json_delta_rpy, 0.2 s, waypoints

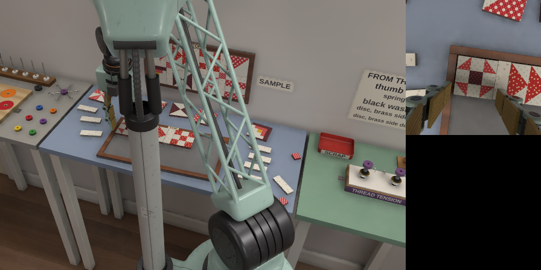R 454 521 52, 1 0 -100, 6 -100 0, 82. Base. Camera -488 -31 972, 72 20 -67, 30 -95 3

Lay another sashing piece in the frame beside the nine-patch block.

{"arm": {"position": {"x": -3.9, "y": 12.5, "z": 15.0}, "rotation": {"roll": 0.0, "pitch": 0.0, "yaw": 1.5}, "grip": 0.50}}
